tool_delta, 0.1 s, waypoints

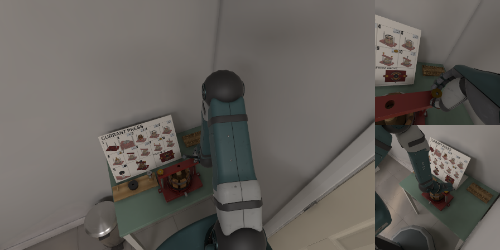R 39 810 532, -28 96 8, 25 0 97, 20, tips 9 30 124, 25 61 125, 7 69 125. Base. Camera 1014, 0 72 69, 100 0 0

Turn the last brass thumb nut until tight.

R500500500502494492501t499498500i500502500m500502500 B500500500
